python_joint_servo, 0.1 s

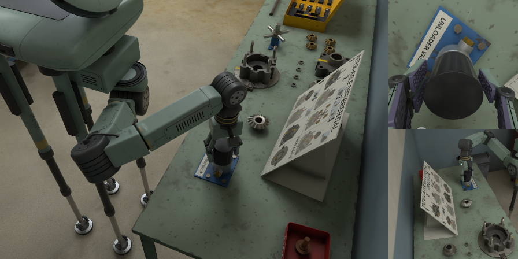R joints 76 106 -64 121 -63 102 108, 582 -68 80, 0 0 -100, 83 56 0, 70. Torso joints 550. Camera 747 -686 865, -26 63 -73, 92 39 0
arm.servo_j([1.319, 1.853, -1.124, 2.108, -1.093, 1.786, 1.885])
arm.gripper.move(0.070)
torso.move(0.550)

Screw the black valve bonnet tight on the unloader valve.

arm.servo_j([1.315, 1.843, -1.122, 2.110, -1.100, 1.792, 1.419])
torso.move(0.551)
